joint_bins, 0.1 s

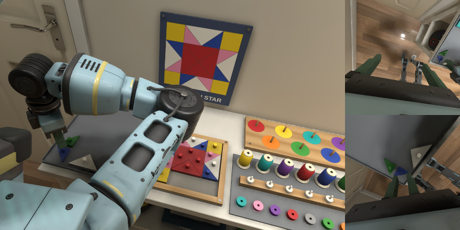R joints 116 24 -80 121 90 -99 146, 386 -56 71, -1 1 -100, -77 -64 1, 23. L joints 145 50 -82 115 115 -106 70, 421 223 241, 0 0 -100, 0 -100 0, 110. Torso joints 326. Camera 29 -382 579, 71 6 -70, 14 -99 6

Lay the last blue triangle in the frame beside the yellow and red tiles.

128 127 127 128 128 129 128 54 128 128 128 128 128 128 128 255 128
